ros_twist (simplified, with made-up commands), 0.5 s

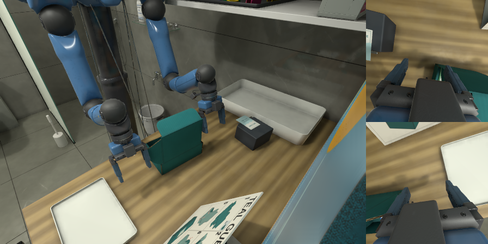R 582 -227 127, 34 -2 -94, -6 -100 0, 93. L 602 147 148, 33 -1 -94, -4 -100 0, 93. Base. Camera 1010 -358 668, -61 50 -62, 63 77 0

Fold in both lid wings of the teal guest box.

right_twist: {linear: {x: -0.082, y: 0.043, z: 0.001}, angular: {x: 0.00, y: 0.00, z: -0.15}}
right_gripper: {position: 0.094}
left_twist: {linear: {x: 0.000, y: -0.002, z: 0.000}, angular: {x: 0.00, y: 0.00, z: 0.00}}
left_gripper: {position: 0.094}
cmd_vel: {linear: {x: 0.000, y: 0.000}, angular: {z: 0.000}}
